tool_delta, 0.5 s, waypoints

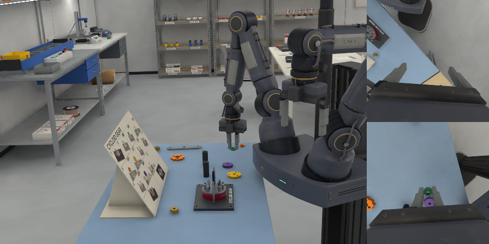R 181 711 1920, 0 100 0, 91 0 -41, 21. L 298 392 1189, 0 100 0, 64 0 -76, 110. Base. Camera 775, -1 29 96, 100 5 0

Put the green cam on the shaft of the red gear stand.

R319510456500499476496 L500500500 B500500500
